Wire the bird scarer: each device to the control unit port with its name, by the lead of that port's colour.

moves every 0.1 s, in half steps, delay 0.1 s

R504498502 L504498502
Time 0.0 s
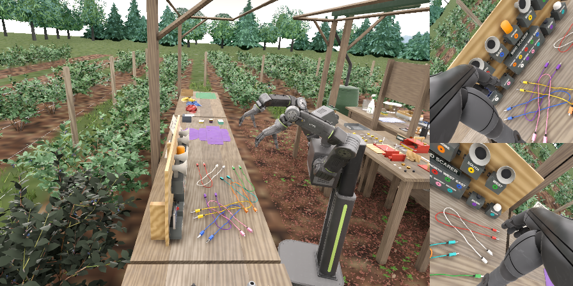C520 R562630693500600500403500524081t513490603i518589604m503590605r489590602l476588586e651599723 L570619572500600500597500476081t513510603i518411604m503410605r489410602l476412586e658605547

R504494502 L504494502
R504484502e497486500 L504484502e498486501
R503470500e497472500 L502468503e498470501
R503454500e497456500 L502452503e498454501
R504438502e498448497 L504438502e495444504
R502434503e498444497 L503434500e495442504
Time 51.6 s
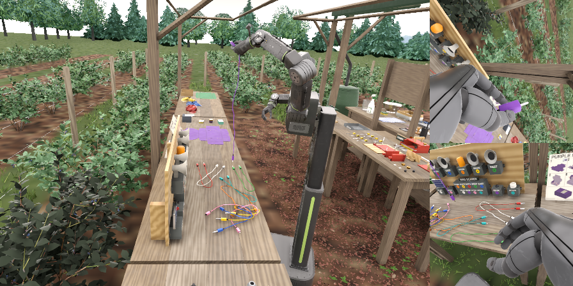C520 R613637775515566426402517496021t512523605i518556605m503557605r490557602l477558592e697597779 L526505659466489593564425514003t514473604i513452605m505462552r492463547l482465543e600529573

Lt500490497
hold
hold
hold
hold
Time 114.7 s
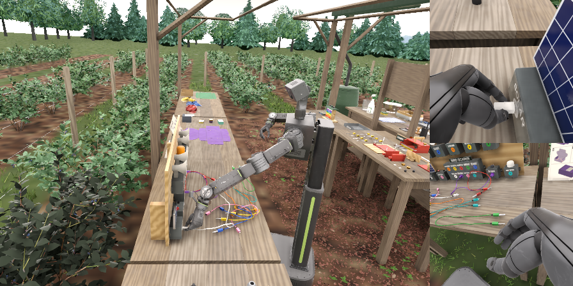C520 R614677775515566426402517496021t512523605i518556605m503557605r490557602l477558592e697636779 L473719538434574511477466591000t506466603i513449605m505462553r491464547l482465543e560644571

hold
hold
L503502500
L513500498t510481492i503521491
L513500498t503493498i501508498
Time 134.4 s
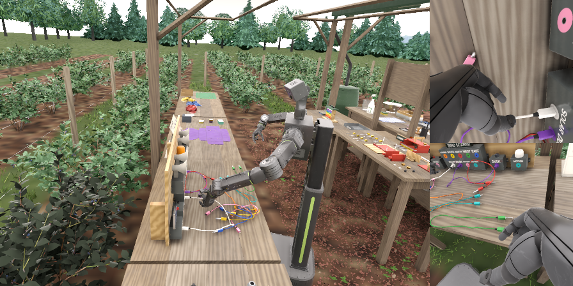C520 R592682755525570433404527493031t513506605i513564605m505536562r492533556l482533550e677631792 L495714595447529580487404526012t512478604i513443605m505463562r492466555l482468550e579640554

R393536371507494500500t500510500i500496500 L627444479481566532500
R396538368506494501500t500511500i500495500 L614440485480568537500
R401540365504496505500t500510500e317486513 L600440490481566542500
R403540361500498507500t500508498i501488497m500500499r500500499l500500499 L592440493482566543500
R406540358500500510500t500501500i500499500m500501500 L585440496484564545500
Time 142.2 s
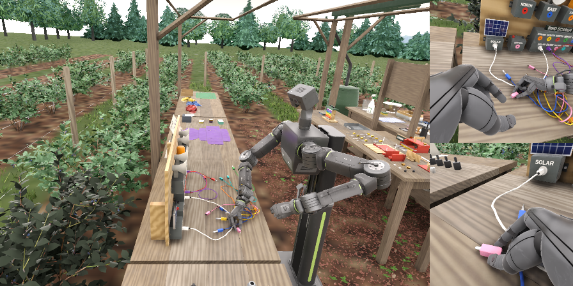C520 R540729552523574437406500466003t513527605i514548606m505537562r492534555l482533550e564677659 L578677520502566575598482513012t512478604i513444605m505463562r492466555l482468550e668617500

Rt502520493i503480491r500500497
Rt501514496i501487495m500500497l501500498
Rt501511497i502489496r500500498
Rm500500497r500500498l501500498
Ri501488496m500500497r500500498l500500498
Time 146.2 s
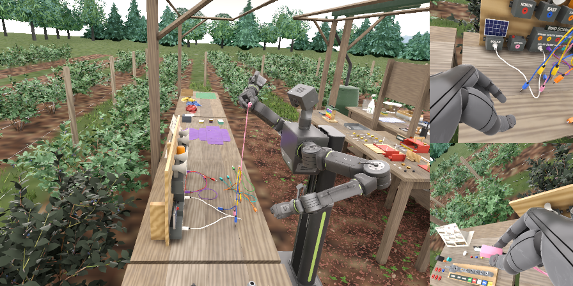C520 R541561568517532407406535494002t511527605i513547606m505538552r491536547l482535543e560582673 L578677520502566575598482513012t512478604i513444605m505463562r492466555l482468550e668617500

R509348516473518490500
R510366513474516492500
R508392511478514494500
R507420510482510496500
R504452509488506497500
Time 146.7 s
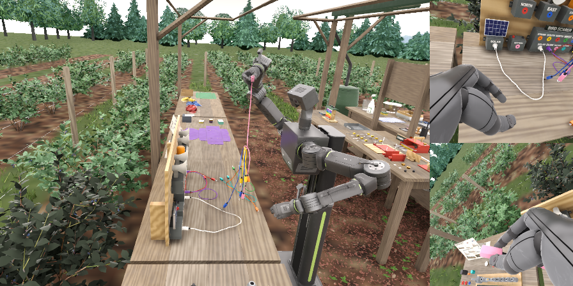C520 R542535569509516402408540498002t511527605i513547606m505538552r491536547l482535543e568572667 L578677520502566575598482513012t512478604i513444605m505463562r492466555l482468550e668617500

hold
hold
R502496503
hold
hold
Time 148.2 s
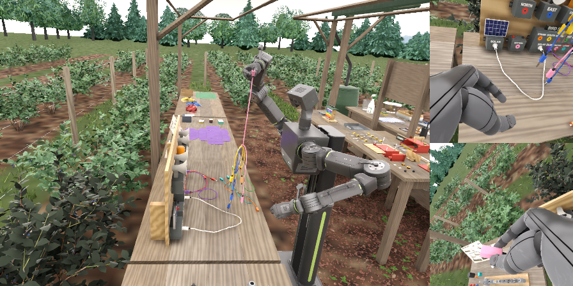C520 R542532570508513401409540498002t510528605i513547606m505538552r491536547l482535543e569571666 L578677520502566575598482513012t512478604i513444605m505463562r492466555l482468550e668617500

hold
hold
hold
hold
hold
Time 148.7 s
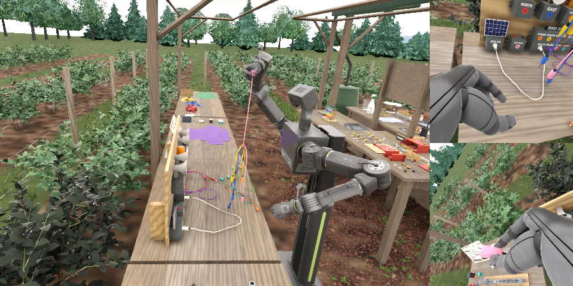C520 R542532570508513401409540498002t510528605i513547606m505538552r491536547l482535543e569571666 L578677520502566575598482513012t512478604i513444605m505463562r492466555l482468550e668617500

hold
hold
hold
hold
hold
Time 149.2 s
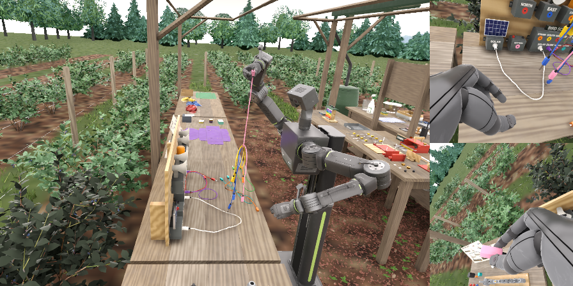C520 R542532570508513401409540498002t510528605i513547606m505538552r491536547l482535543e569571666 L578677520502566575598482513012t512478604i513444605m505463562r492466555l482468550e668617500

hold
hold
hold
hold
hold
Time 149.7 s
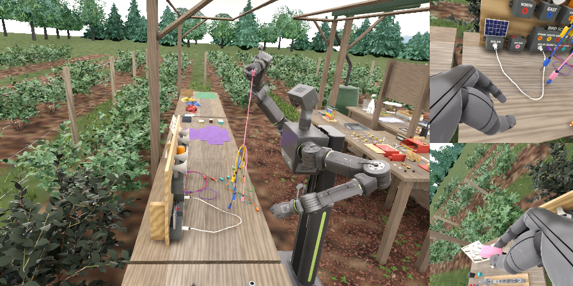C520 R542532570508513401409540498002t510528605i513547606m505538552r491536547l482535543e569571666 L578677520502566575598482513012t512478604i513444605m505463562r492466555l482468550e668617500

hold
hold
hold
hold
hold
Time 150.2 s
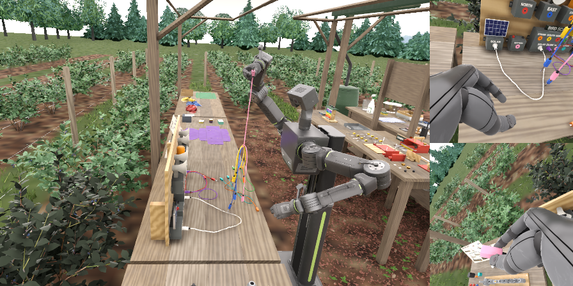C520 R542532570508513401409540498002t510527605i513547606m505538552r491536547l482535543e569571666 L578677520502566575598482513012t512478604i513444605m505463562r492466555l482468550e668617500

hold
hold
hold
Rt507523491i505478490
hold
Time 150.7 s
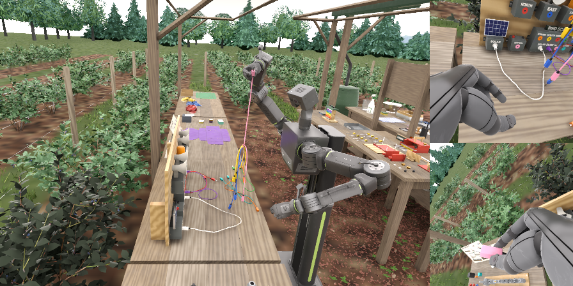C520 R542532570508513401409540498002t511527605i513547606m505538552r491536547l482535543e569571666 L578677520502566575598482513012t512478604i513444605m505463562r492466555l482468550e668617500

hold
hold
R500512510500500497500
R498528517501500492500e493506528
R493552528502500486500e490510547
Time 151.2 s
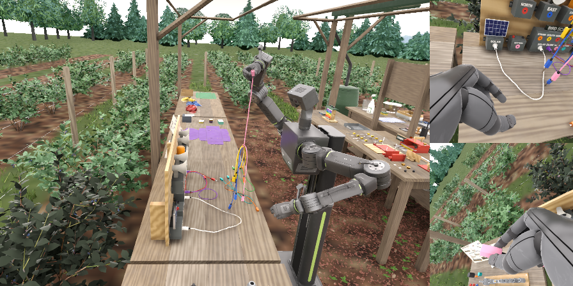C520 R542534570508513401409542498002t512527605i513547606m505538552r491536547l482535543e568572668 L578677520502566575598482513012t512478604i513444605m505463562r492466555l482468550e668617500

R490570537503500480500e484520559
R486590548504502475500t504523491
R484606555503502470500
R481622562503502468500
R482634569502504466500
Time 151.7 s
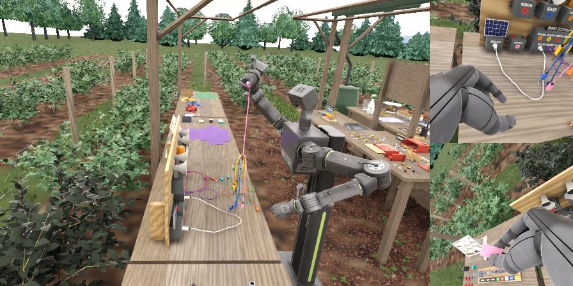C520 R539551579509512401417556499002t512528605i513547606m505538552r491536547l482535543e563579681 L578677520502566575598482513012t512478604i513444605m505463562r492466555l482468550e668617500

R480640573502504466500e474574592
R481642574503506468500
R479642576503506468500
R479642576503508470500
R478642574503508470500
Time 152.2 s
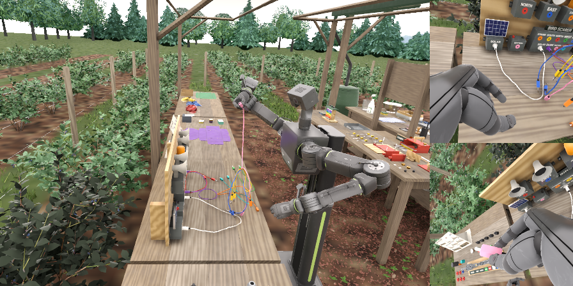C520 R534579593507511401432573503002t512528605i513547606m505538552r491536547l482535543e559595700 L578677520502566575598482513012t512478604i513444605m505463562r492466555l482468550e668617500

R480640573502508473500
R480644573502510473500e518580577
R480646573502512473500e525574574
R478644571502514473500
R479642568501514474500t503523491i504477489
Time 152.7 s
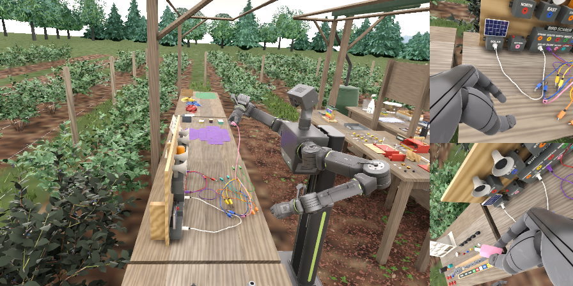C520 R529608607502511401447584508002t512528605i513547606m505538552r491536547l482535543e562610715 L578677520502566575598482513012t512478604i513444605m505463562r492466555l482468550e668617500

R476644568502516476500
R475644566502518476500
R472644563502518476500
R470644560502520476500
R463644558500522477500t506520493i502480491l500501499
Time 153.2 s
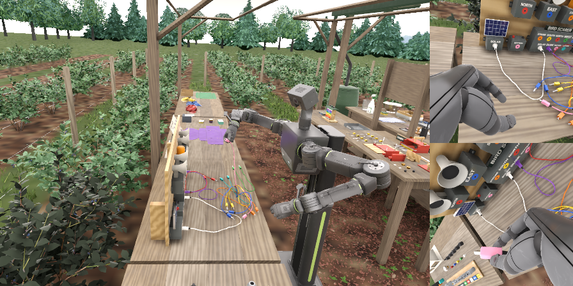C520 R523636619492512401462592514002t509528604i515547606m505538552r491536547l482535543e569624725 L578677520502566575598482513012t512478604i513444605m505463562r492466555l482468550e668617500

R456644555502524479500t507522492i503478490
R450644550500526480500t507523491i503477489
R446642545501526482500
R442640543500526483500i504477489
R441638542501528484500e493542488
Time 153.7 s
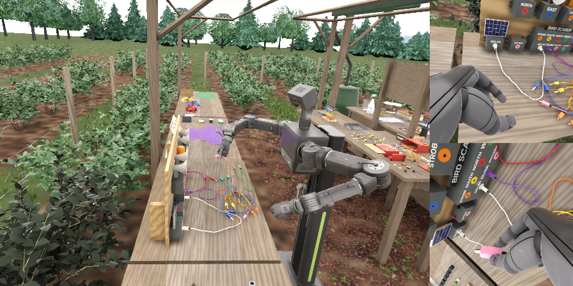C520 R512664629477513403478596518002t511528605i514547606m505538552r491536547l481536542e572636727 L578677520502566575598482513012t512478604i513444605m505463562r492466555l482468550e668617500

R438640541501530484500
R436640538499530486500
R435640536499532486500
R432638536499532488500
R431636534499534488500
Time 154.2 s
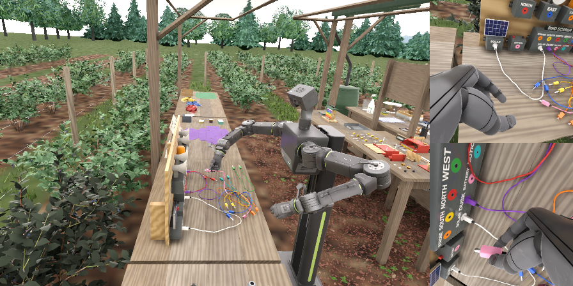C520 R498692636460516410492598521002t511528605i514547606m505538552r491536547l481536542e569646722 L578677520502566575598482513012t512478604i513444605m505463562r492466555l482468550e668618500

R430634533499536488500t503523491e477556450
R430624527497536490500e474554442
R432610523497534490500e473550438
R436586518497530492500e474542439
R442560513499526496500
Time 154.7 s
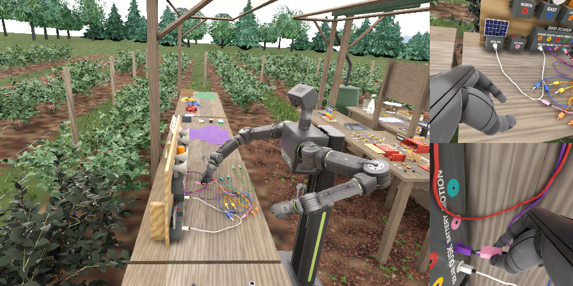C520 R484717642443518420504598519002t510528604i514547606m505538552r491536547l481536542e565656712 L578677520502566575598482513012t512478604i513444605m505463562r492466555l482468550e668617500

R450532507499518498500
R461510502
R472498499498506501500
R484494499t504520493i503480491
R493494500t503514496i502486494
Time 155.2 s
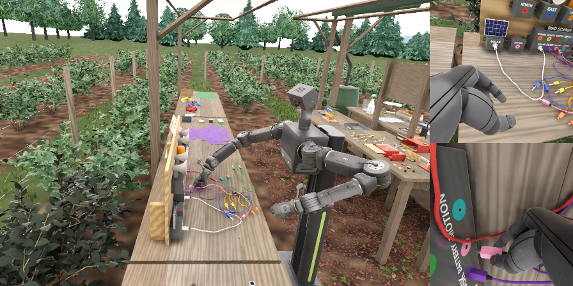C520 R476720643437518425506598518002t510528604i514547606m505538552r491536547l481536542e562659705 L578677520502566575598482513012t512478604i513444605m505463562r492466555l482468550e668617500

Rt503512497i501488496
R500496500
hold
Ri502486495
hold
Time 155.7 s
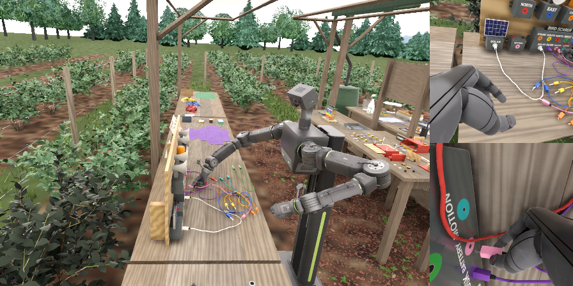C520 R476720642436518425506598518003t511527605i513548606m505538552r491536547l481536542e562659705 L578677520502566575598482513012t512478604i513444605m505463562r492466555l482468550e668617500

hold
Rt503511497i502488496m500500501l500499501
Ri502489496r500500501
Rt503510498i502490497m500499502
Rr500500502l501500501
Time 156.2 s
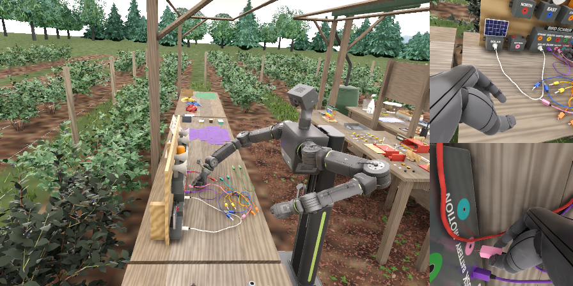C520 R476720642436518425506598518003t512527605i514548606m505537554r492536548l481535543e562659705 L578677520502566575598482513012t512478604i513444605m505463562r492466555l482468550e668617500

Rt502509498m500499502l501500501
Ri501490497r500499502l501500502
Ri501491497m500500502
Rl500499501
hold
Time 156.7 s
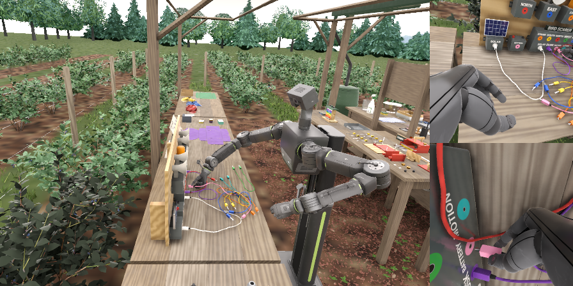C520 R476720642436518425506598518003t512527605i514548607m505537556r492535550l482534545e562659705 L578677520502566575598482513012t512478604i513444605m505463562r492466555l482468550e668617500

hold
R497500502500500497500
R491502502499500496500
R490502500
R490502500
R492502499
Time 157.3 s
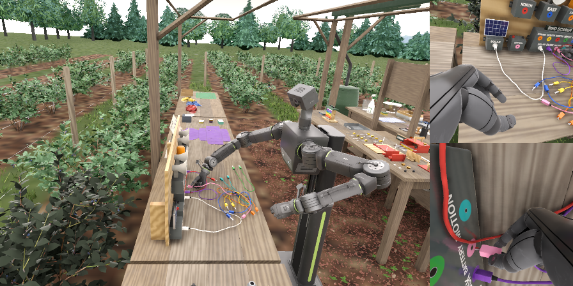C520 R475721642437519425508598517003t512527605i514548606m505537556r492535550l482534545e561660703 L578677520502566575598482513012t512478604i513444605m505463562r492466555l482468550e668617500

R493502498
R494500499502502499500
R494498502500502497500
R494496502501502494500
R494496502
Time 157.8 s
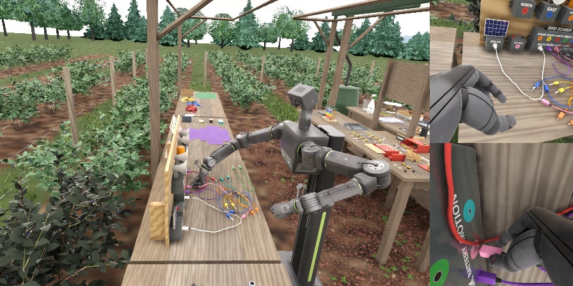C520 R473721642437520425510598518003t512527605i514548606m505537556r492535550l482534545e560660701 L578677520502566575598482513012t512478604i513444605m505463562r492466555l482468550e668617500

R494496502
Ri501490497
Rt502510497i502488496
Rt502511497i502487496m500500499r500501499l500501499
Rt502512496i502486495m500500498r500501498
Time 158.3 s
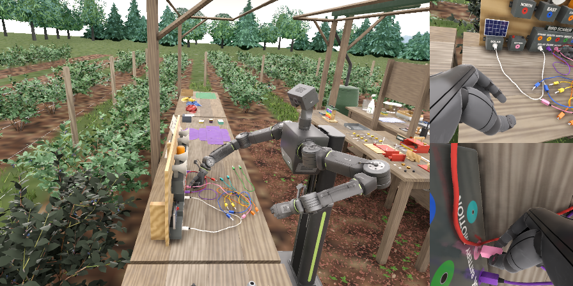C520 R472721642437521425511598518002t511527605i513548607m505537556r492535550l482534545e560660700 L578677520502566575598482513012t512478604i513444605m505463562r492466555l482468550e668617500

Rt503513496i502485495l500501498
Rt503517494i503482493m500501498
R498498501499500498500t504525490i505474488
Rt505530486i506469483
R497498500500500497500t505530486i505468482r500500499
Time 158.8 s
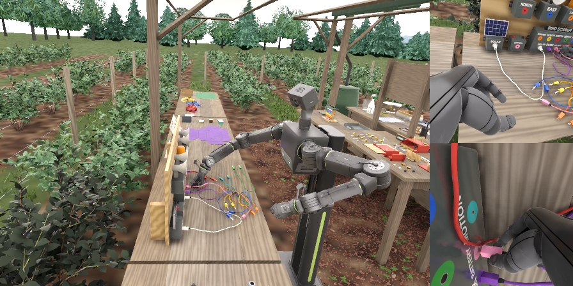C520 R472721642437521425512598518002t510529605i514548607m505538554r492536548l481535543e559660700 L578677520502566575598482513012t512478604i513444605m505463562r492466555l482468550e668617500

R496496501m500500499
R493496500500502497500i506469483
R490494500501502494500
R489494498500502493500
R486494498500502493500
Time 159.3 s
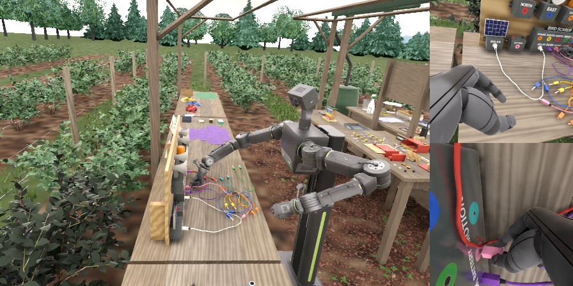C520 R471721642437524426515597518001t508529604i513548606m505538553r492536547l481535543e559659698 L578677520502566575598482513012t512478604i513444605m505463562r492466555l482468550e668617500

R485494496500502493500
R483494498500502493500
R482494499500502493500
R482496499
R483496500
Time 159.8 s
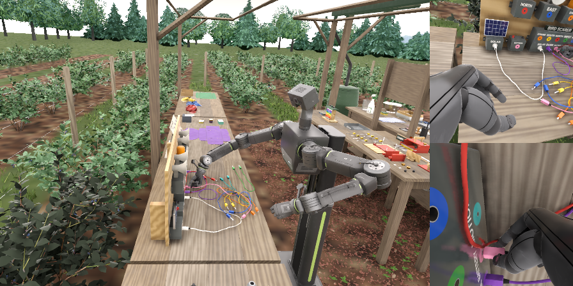C520 R470721642438527426521596518000t506530604i513548606m505538553r492536547l481535543e557659695 L578677520502566575598482513012t512478604i513444605m505463562r492466555l482468550e668617500

R483498500
hold
hold
hold
Rt515527488
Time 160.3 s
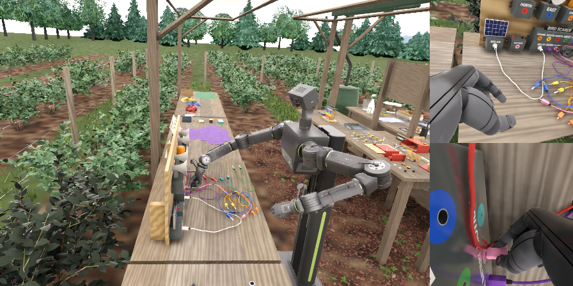C520 R469721642438528426522596518000t502531603i513548606m505538553r492536547l481535543e556659694 L579677520502566575598482513012t512478604i513444605m505463562r492466555l482468550e668617500

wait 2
R492496499
R493496498501502502500
R493496498511502502500
R495494496524500502500
R495492496540500503500
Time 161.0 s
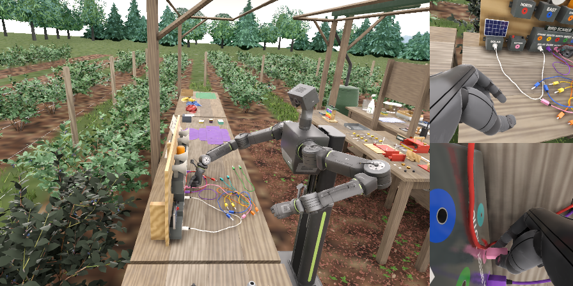C520 R469721642438530428522595521000t503531603i513548606m505538553r492536547l481535543e556658694 L578677520502566575598482513012t512478604i513444605m505463562r492466555l482468550e668617500

R495492496551500504500
R494490495558500504500
R494490492564500505500t515528487e481486454
R494490492564500505500e490516447
R494492495559502506500e497536442
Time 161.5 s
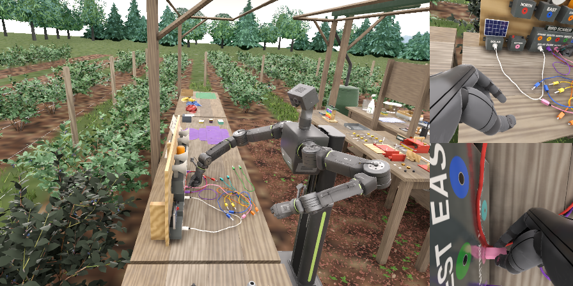C520 R469720642438552441520583553000t505531603i514548607m505538553r492536547l481535543e552653689 L578677520502566575598482513012t512478604i513444605m505463562r492466555l482468550e668617500

R492492496551502504500e500532443
R492494496542502503500e500522447
R490496497
R489500498517502502500
R487500500
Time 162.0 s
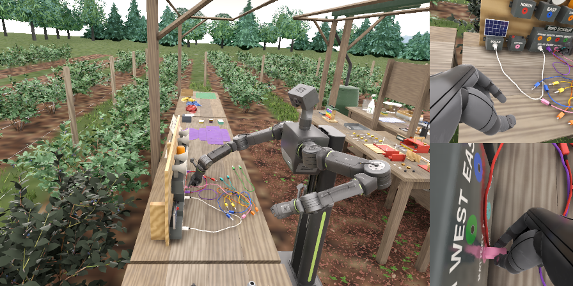C520 R469719642437566459519564575000t505531603i514548607m505538553r492536547l481535543e552657681 L578677520502566575598482513012t512478604i513444605m505463562r492466555l482468550e668617500

R486500501
R484502499
R483502500
Rt511527488
hold
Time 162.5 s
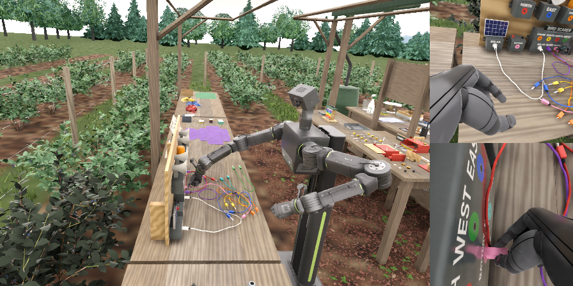C520 R469719642437567461519562576000t504531603i513548607m505538553r492536547l481535543e552657679 L579677520502566575598482513012t512478604i513444605m505463562r492466555l482468550e668617500

hold
hold
hold
R501500502
R512500503498498501500t510521493i505475489e512518523
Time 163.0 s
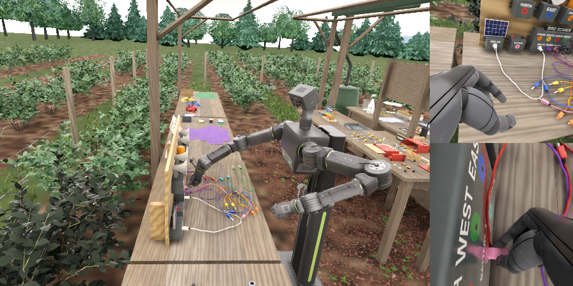C520 R469719642436567461519562576000t502531603i513548606m505538553r492536547l481535543e552657679 L579677520502566575598482513012t512478604i513444605m505463562r492466555l482468550e668617500

R514498505t503507498i501491497e512520523
Rt499500500i500501500
Rt499500499i500502500
Rt499500499i500502500
Rt499499499i499502500
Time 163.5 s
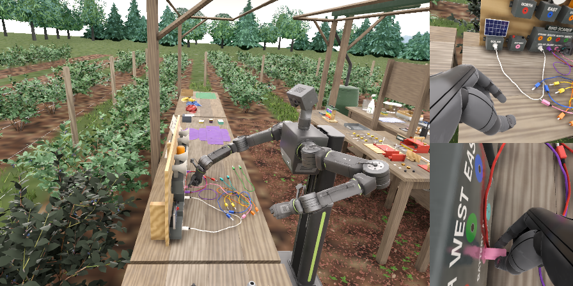C520 R470719642437567461519563576003t503528603i513550607m505538553r492536547l481535543e553660682 L578677520502566575598482513012t512478604i513444605m505463562r492466555l482468550e668617500

Rt501496500i499506499m500500501r500500501l500500501
Rt506491501i499509499m500500502r500498503l500499503
Rt508493501i500506499m500499506r500499505
Rt508497501m500497505r500499503l501499504
R502496503t505501501i500499500m500499506r500500502
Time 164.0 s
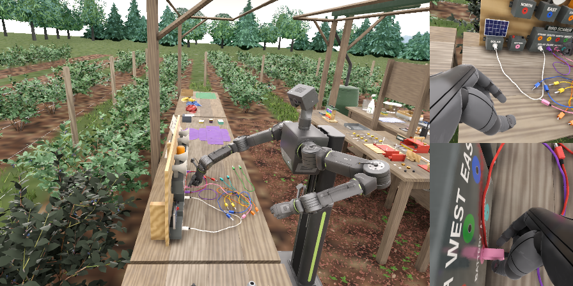C520 R470719642437567460519563576014t508521604i513557606m505537556r492534551l481534546e553660683 L578677520502566575598482513012t512478604i513444605m505463562r492466555l482468550e668617500

R505482514498498501500m500500504r500500502l500500502
R511468524497494502500
R528464534495486504500m500500502r500500502l500500501
R549466538494476505500t501500500r500500502
R576476535492464509500m500500501l501500501
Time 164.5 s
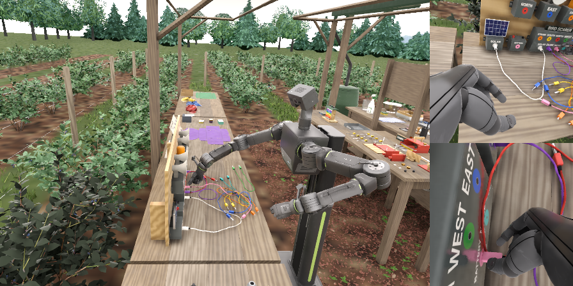C520 R472715645438565457515564575011t512522605i513556606m505536561r492534553l482534548e556659692 L578677520502566575598482513012t512478604i513444605m505463562r492466555l482468550e668617500

R602486529492454513500
R626494518494446522500r500500501e591520627
R641498504497442530500l500499501e608536614
R640498487505440536500e615550589
R633496470511442542500e611560561
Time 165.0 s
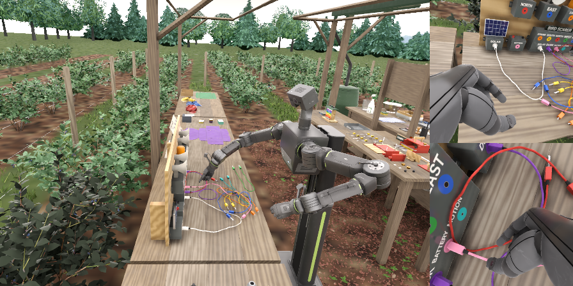C520 R494713649447556436482566573011t513522605i513556606m505536562r492534555l482533550e573664715 L578677520502566575598482513012t512478604i513444605m505463562r492466555l482468550e668617500

R624498455520446547500e604572532
R617502442527454550500e599582505
R615506433533460548500e594590482
R616506428539468546500e582586466
R622502423544474539500e580588447
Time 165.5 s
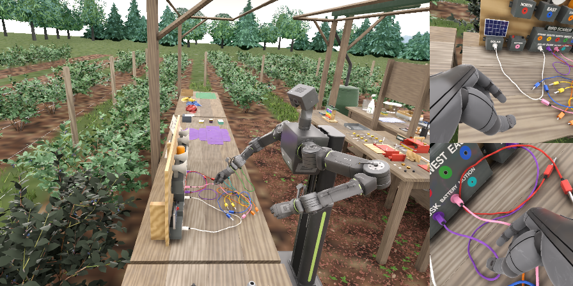C520 R518713639454553429441542569011t513522605i513556606m505536562r492534555l482533550e591679717 L578677520502566575598482513012t512478604i513444605m505463562r492466555l482468550e668617500

R627494422547480532500e584590429
R628482427547486522500e599594413
R622470436545490514500e647602379
R604464452539494506500e675590361
R587464469534498499500e680566357
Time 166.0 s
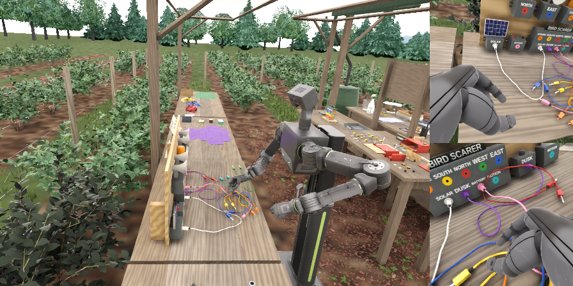C520 R542711624453565441427509568011t513522605i513556606m505536562r492534555l482533550e613697699 L578677520502566575598482513012t512478604i513444605m505463562r492466555l482468550e668617500

R564472485526502495500e645536381
R544480495519502496500e602516413
R523488500e560506447
hold
R504498502
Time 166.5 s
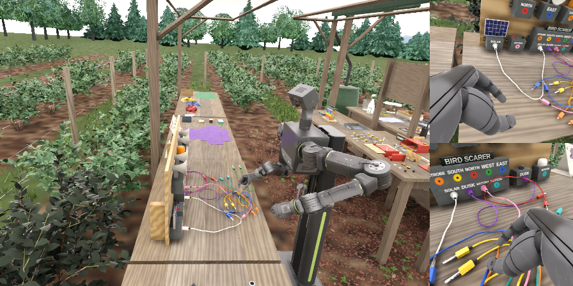C520 R552707622454574451427500568011t513522605i513556606m505536562r492534555l482533550e633702683 L578677520502566575598482513012t512478604i513444605m505463562r492466555l482468550e668617500

hold
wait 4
R498500501
hold
hold
R500500503
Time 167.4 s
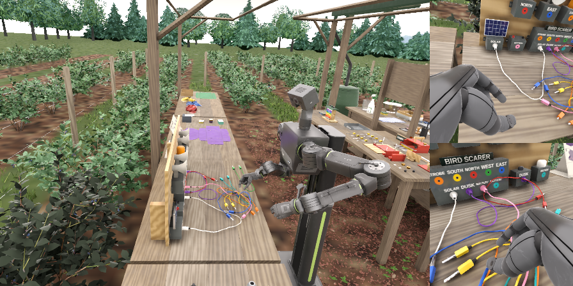C520 R552707622454574451427500568011t513522605i513556606m505536562r492534555l482533550e634702683 L578677520502566575598482513012t512478604i513444605m505463562r492466555l482468550e668617500

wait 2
B500503500
B500513500
B501526501
B501539501
R500500490 B501548501
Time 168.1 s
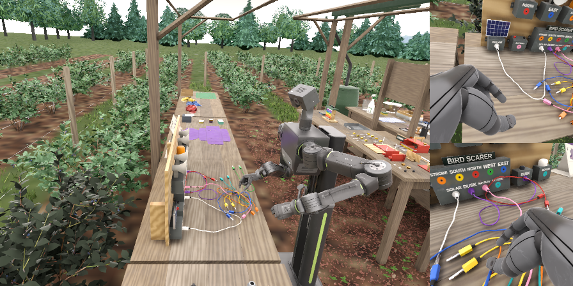C520 R552707616454574451427500568011t513522605i513556606m505536562r492534555l482533550e634702673 L578676514502566575598482513012t512478604i513444605m505463562r492466555l482468550e668617490

B501552501
B501552501
B501547501
B501539501
B501527500
